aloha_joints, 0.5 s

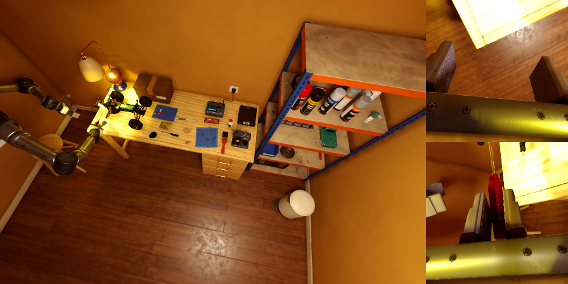R joints -2 77 -42 113 -9 12 -70, 379 -329 965, 57 69 -45, 25 -66 -71, 18. L joints 52 8 -88 110 31 -86 87, 373 -114 984, 35 -26 -90, -22 -96 19, 94. Torso joints 641. Base. Camera 133 -1463 2287, 40 19 -90, 50 -87 3
[0.909, 0.138, -1.538, 1.917, 0.536, -1.502, 1.513, 1.00, -0.042, 1.345, -0.736, 1.980, -0.149, 0.207, -1.217, 0.20, 0.641, 0.000, 0.000, 0.000]

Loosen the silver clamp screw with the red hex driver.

[0.909, 0.137, -1.538, 1.917, 0.536, -1.501, 1.513, 1.00, -0.042, 1.348, -0.735, 1.980, -0.147, 0.209, -1.217, 0.00, 0.641, -0.013, 0.039, -0.025]
